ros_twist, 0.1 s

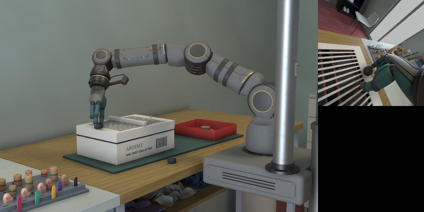R 485 306 123, -1 0 -100, -49 87 0, 28, tips 12 12 104, 13 68 105, 5 36 62. Base. Camera -517 1225 385, 63 -76 -15, -77 -63 -1

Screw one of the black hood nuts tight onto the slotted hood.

twist: {linear: {x: 0.014, y: -0.001, z: 0.000}, angular: {x: 0.00, y: 0.00, z: 0.00}}
gripper: {position: 0.013}
thumb: {thumb_x: 0.000, thumb_y: 0.000, thumb_z: 0.000}
index: {index_x: 0.006, index_y: -0.017, index_z: -0.004}
middle: {middle_x: 0.000, middle_y: 0.000, middle_z: 0.000}
cmd_vel: {linear: {x: 0.000, y: 0.000}, angular: {z: 0.00}}
